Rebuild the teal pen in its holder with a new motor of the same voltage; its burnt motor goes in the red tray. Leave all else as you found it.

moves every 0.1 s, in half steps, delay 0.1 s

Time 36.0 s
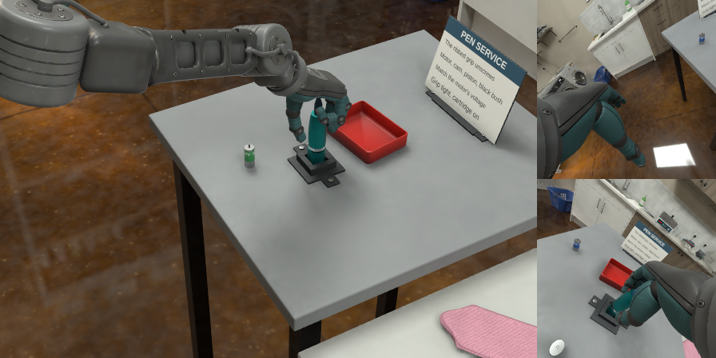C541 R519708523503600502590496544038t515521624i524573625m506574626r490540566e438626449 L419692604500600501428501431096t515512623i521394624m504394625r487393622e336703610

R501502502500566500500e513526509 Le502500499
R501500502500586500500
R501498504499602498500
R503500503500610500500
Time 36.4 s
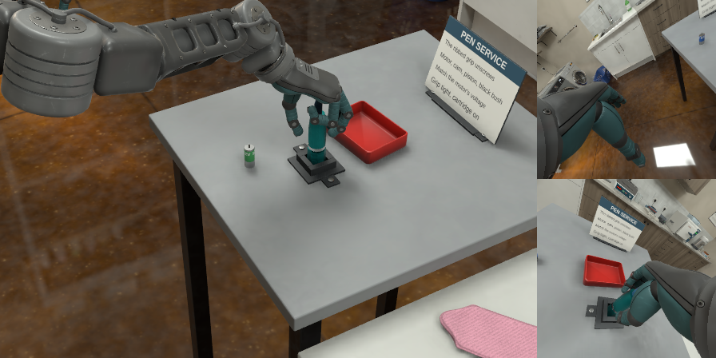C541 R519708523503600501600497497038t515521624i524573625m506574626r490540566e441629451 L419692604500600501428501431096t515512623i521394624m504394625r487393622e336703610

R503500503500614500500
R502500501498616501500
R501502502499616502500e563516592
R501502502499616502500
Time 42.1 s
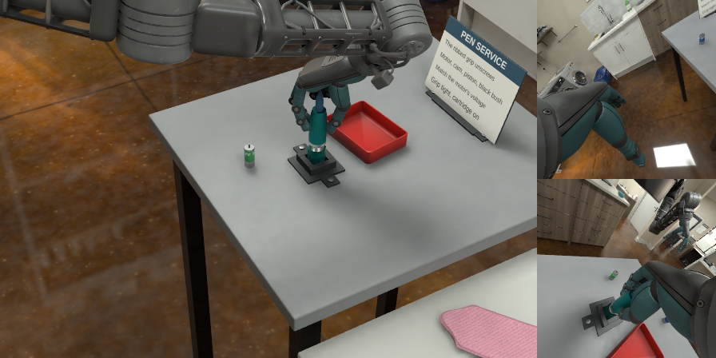C541 R520706523496600503404496528021t514528624i524564625m506564625r490543556e466638491 L420692604500600501428501431096t515512623i521394624m504394625r487393622e335703610

hold
hold
hold
hold
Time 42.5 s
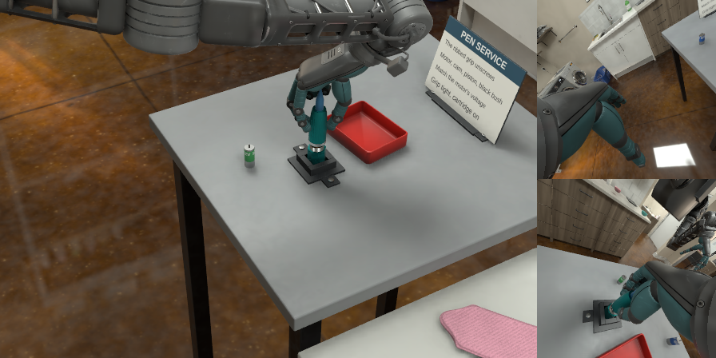C541 R520706523496600501401496509021t514528624i524564625m506564625r490543556e467638495 L420692604500600501428501431096t515512623i521394624m504394625r487393622e335703610

hold
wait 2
R499488498499504498500
R499476498498512499500
R499464498498534499500
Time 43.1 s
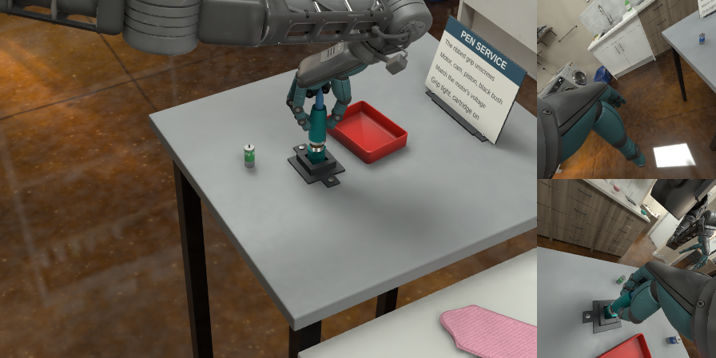C541 R520703523497600500401497513021t514528624i524564625m506564625r490543556e467637493 L419692604500600501428501431096t515512623i521394624m504394625r487393622e335703610

R500458500499558498500
R500452494499572498500
R500456485498578501500
R499472463500578500500
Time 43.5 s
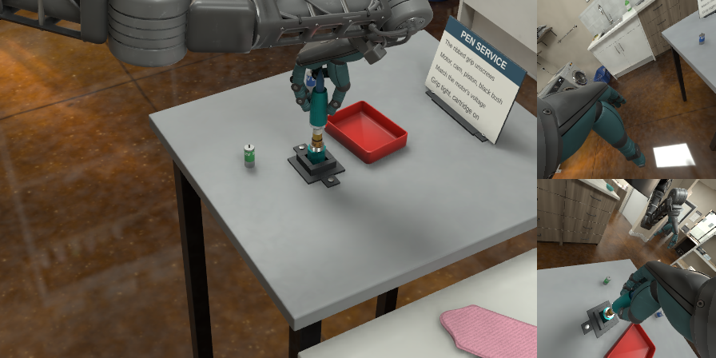C541 R520695522498600500415499552021t514528624i524564625m506564625r490543556e464635484 L420692604500600501428501431096t515512623i521394624m504394625r487393622e335703610

R499492434500578500500
R500506408500576500500
R502518401500572500500
R501534420502558499500
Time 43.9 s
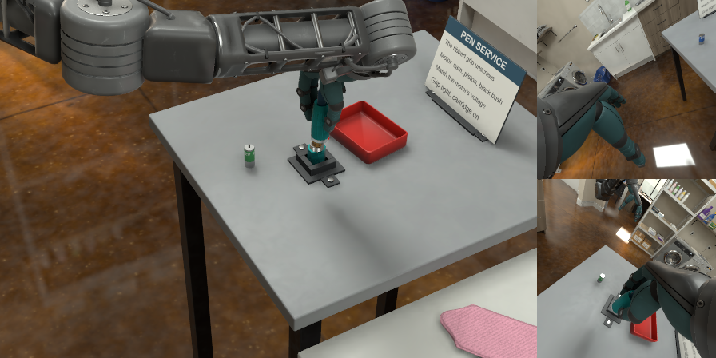C541 R520694505498600500462499592021t514528624i524564625m506564625r490543556e450630460 L420692604500600500428500431096t515512623i521394624m504394625r487393622e335703610

R501550446502540499500
R500564473500520500500
R502570491
R500570500500502500500
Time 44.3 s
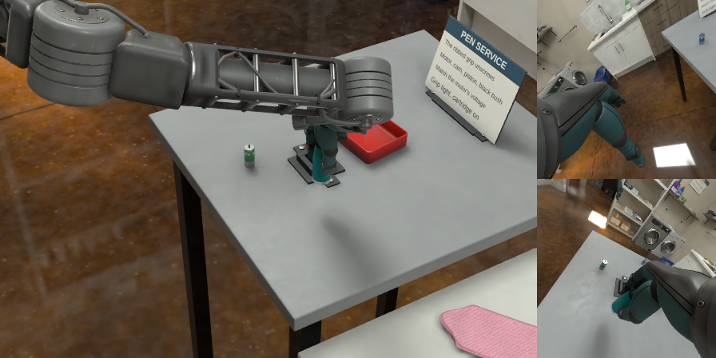C541 R520705497498600501480499598021t514528624i524564625m506564625r490543556e447630457 L419692604500600501428501431096t515512623i521394624m504394625r487393622e335703610

R500566500
R499550498
R500532500
R500514500
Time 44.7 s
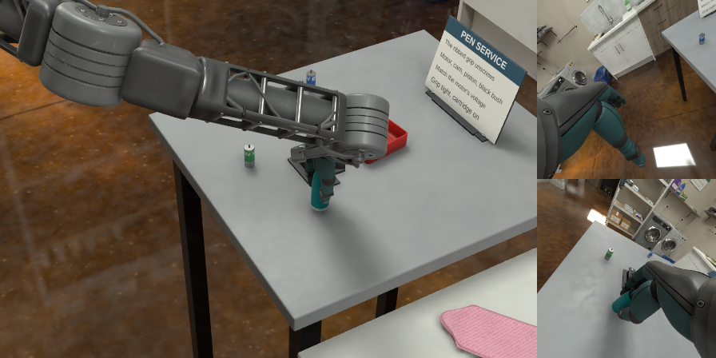C541 R520717497498600501481498598021t514528624i524564625m506564625r490543556e450633460 L419692604500600501428501431096t515512623i521394624m504394625r487393622e335703610

R500504500
hold
hold
R498502501500498500500t502508498i500496499m500496499
R498500501500496500500t501503500i500499500m500499500
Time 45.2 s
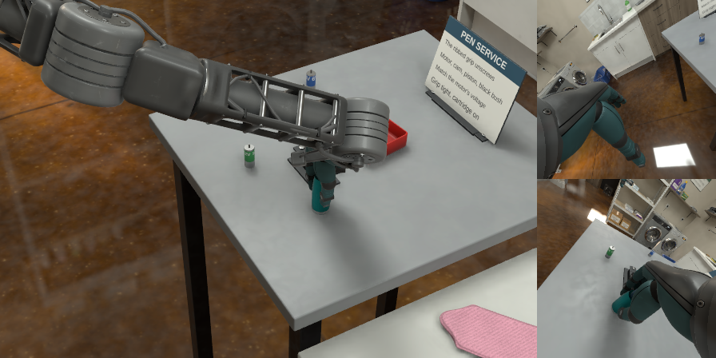C541 R520718497499600501480498598021t514528624i524564625m506564625r490543556e450633461 L420692604500600501428501431096t515512623i521394624m504394625r487393622e335703610

R500500500500494500500t500499500i500501500m500501500
R501498502t500497500i500503500m500503500
R501488502500498500500t500495500i500505500m500505500
R500474500t500493500i500508500m500508500r500498504
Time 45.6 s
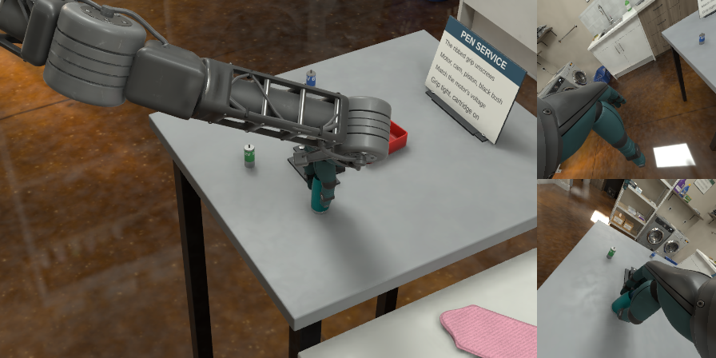C541 R520718497498600501477499597026t515526624i524566625m506566625r490543556e451633461 L420692604500600501428501431096t515512623i521394624m504394625r487393622e335703610

R501454498t500495500i500506500m500506500r500499505
R500438500t500498500i500503500r500499506
R500430500r500499506
R499430504500498500500r500499505
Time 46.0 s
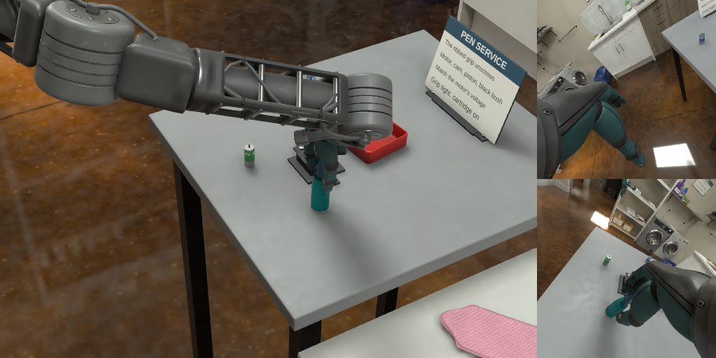C541 R520707497499600501477499597037t515521624i524573625m506573625r490542561e448631459 L420692604500600501428501431096t515512623i521394624m504394625r487393622e335703610

R500442521500488500500
R501456546502476499500
R499480575502462501500r500500501
R498500592502452501500
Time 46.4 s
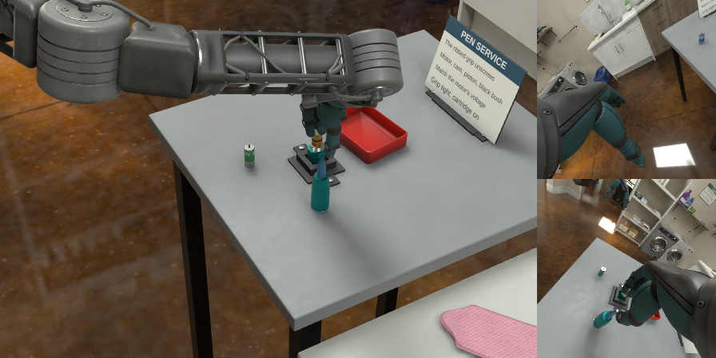C541 R520696503499600502466498594037t515521624i524573625m506573625r490541565e448630458 L420692604500600501428501431096t515512623i521394624m504394625r487393622e335703610

R499510590504454501500
R499510575504462499500
R499516546502476499500
R500518521500488500500
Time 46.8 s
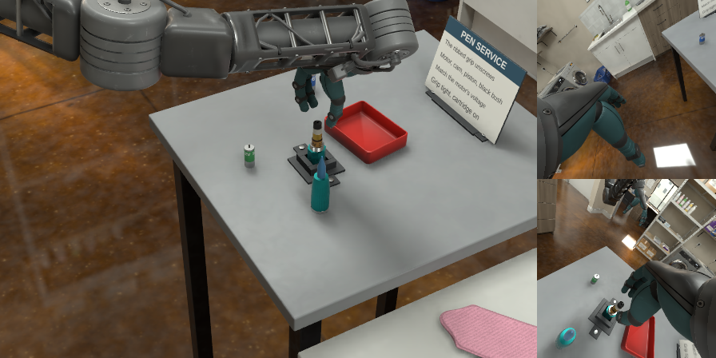C541 R520698521498600504438496579037t515521624i524573625m506573625r490541566e457634471 L420692604500600501428501431096t515512623i521394624m504394625r487393622e335703610

R499514504
hold
R500500500500500500500
hold
hold
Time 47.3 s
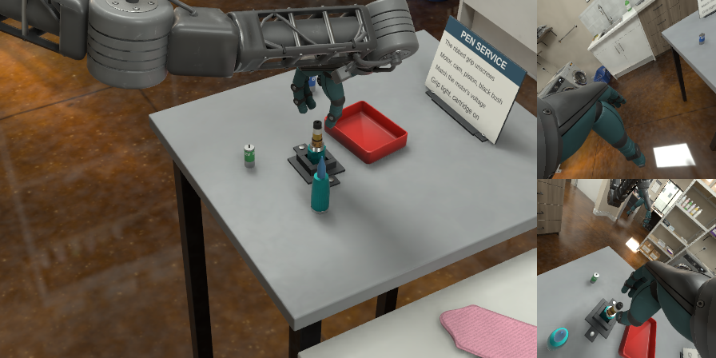C541 R520700523498600503436496577037t515521624i524573625m506573625r490541566e459635474 L420692604500600501428501431096t515512623i521394624m504394625r487393622e335703610

hold
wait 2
R500508500500488500500t500505500i500495500m501495500
R502516499500472500500
R502526501500450500500i500495500m500495500
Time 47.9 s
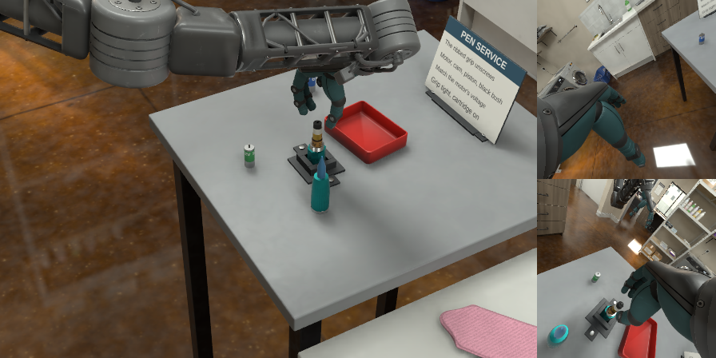C541 R520701522498600503432496573033t515523624i524571626m506571625r490541566e459636475 L420692604500600501428501431096t515512623i521394624m504394625r487393622e335703610

R501534502500434500500t501504499m500498499e533516578
R501540504498426501500t500499500m500499500
R501536504498428501500t500501500
R501532502498446501500
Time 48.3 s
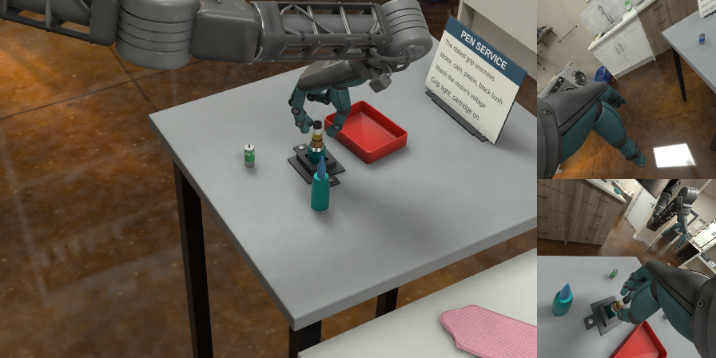C541 R520708523496600502406496533026t515526624i524567626m506568625r490541566e465639489 L420692604500600501428501431096t515512623i521394624m504394625r487393622e335702610

R499524498500470500500
R499514498500488500500
hold
Rt500499500
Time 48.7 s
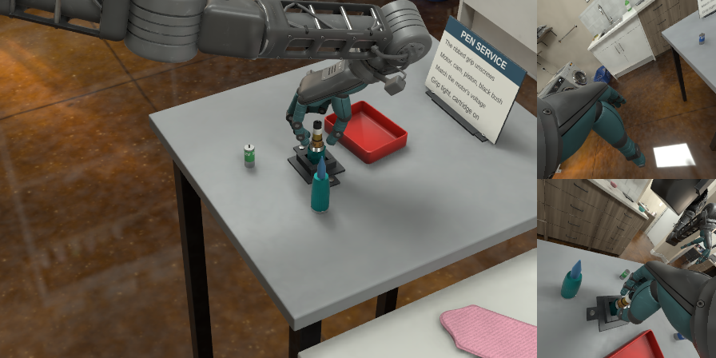C541 R520713523496600501401496513025t515527624i524567626m507567625r490541566e467642497 L420692604500600501428501431096t515512623i521394624m504394625r487393622e335702610

hold
Rt500504500i500495500m500495500
hold
Ri500494500m500495500
Rt500504500i500494500m500495500
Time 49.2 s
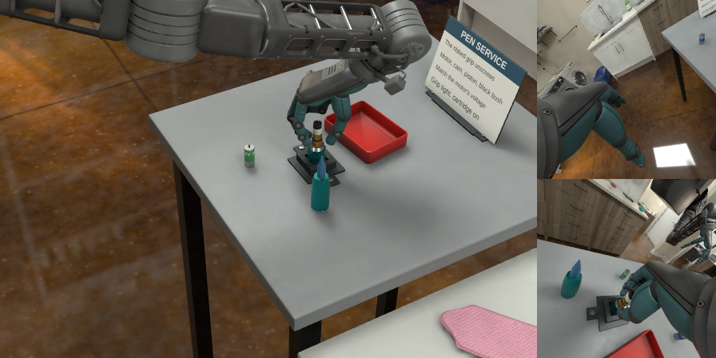C541 R520713523496600501401496514020t515529624i524564626m507564625r490541566e467642497 L420692604500600501428501431096t515512623i521394624m504394625r487393622e335702610

Rt500504500i500494500m500495500
Rt500504500i500499500m500495500
Rt500504500m500494500
Rt500502499i499496499m500499499
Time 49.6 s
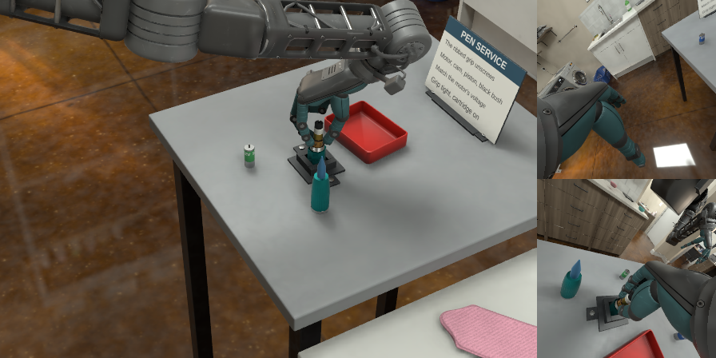C541 R520712523496600501401496514012t515533625i524560626m507559626r490541566e467642497 L420692604500600501428501431096t515512623i521394624m504394625r487393622e335702610

Rt500506498i499493498m499497498r500500499
Rt500508497i499492498m499497497r500500497
R500500500500502500500m500496498
R500500500500518500500t501508498r500500497
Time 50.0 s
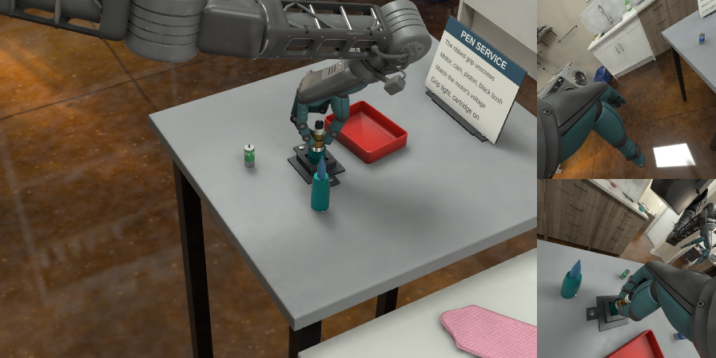C541 R520713523496600501401496514010t515533624i524558626m506558625r490541564e467642497 L419692604500600501428501431096t515512623i521394624m504394625r487393622e335702610

R502500499500542500500m500497499r500500497
R501500496499572498500t501509498
R499498496499596498500r500500497
R497498497500610500500t503509497m500496498r500500497
